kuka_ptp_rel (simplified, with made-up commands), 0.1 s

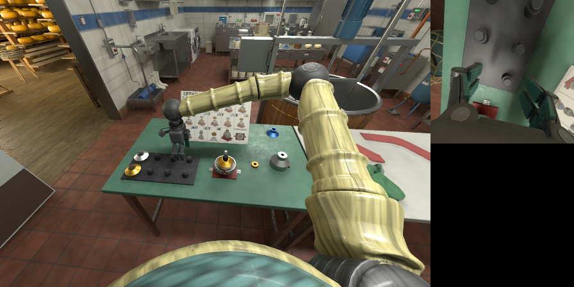R joints 106 29 69 106 101 75 4, 694 -15 107, -1 -1 -100, 93 -36 -1, 84. Torso joints 599. Head -16 42. Camera 130 -23 654, 71 -20 -68, -28 -96 0

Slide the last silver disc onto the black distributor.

PTP_REL {A1 -0.44, A2 -2.42, A3 0.23, A4 -2.52, A5 0.45, A6 -0.02, A7 -0.11}
